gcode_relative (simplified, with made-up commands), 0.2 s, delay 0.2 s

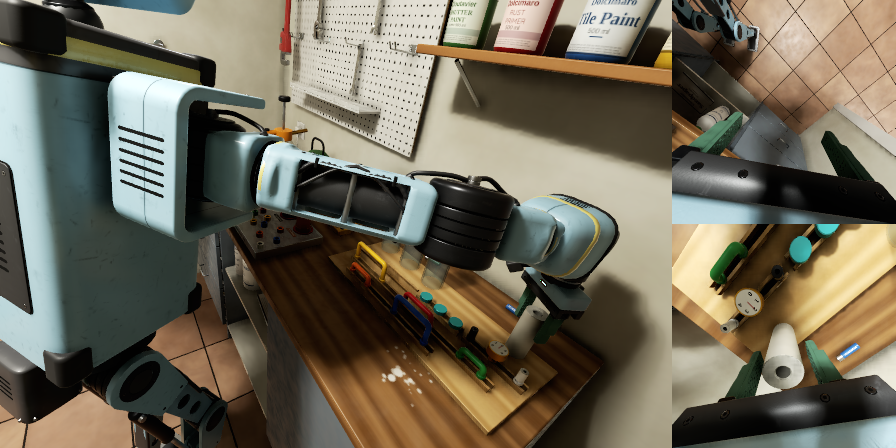R 305 -784 96, 0 -1 -100, 89 45 0, 59. L 254 448 200, 0 -1 -100, 0 100 -1, 110. Base. Camera -287 -562 538, 81 31 -50, 42 -90 12

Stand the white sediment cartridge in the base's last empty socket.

T1 G91 G1 X0.1 Y0.1 Z0.9 A0.0 B0.0 C0.0 S26.5
